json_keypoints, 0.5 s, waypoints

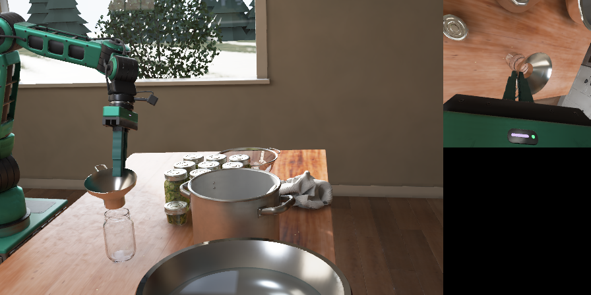R 756 -232 219, 0 -35 -94, -1 -94 35, 7. Camera 1253 -1371 622, -18 94 -28, 98 18 -4
{"arm": {"points": [756.8, -189.1, 330.7, 756.6, -219.0, 213.8, 756.4, -244.2, 223.3]}}

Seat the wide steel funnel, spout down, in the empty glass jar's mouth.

{"arm": {"points": [758.6, -191.5, 329.5, 758.4, -224.6, 213.8, 758.3, -243.6, 221.0]}}
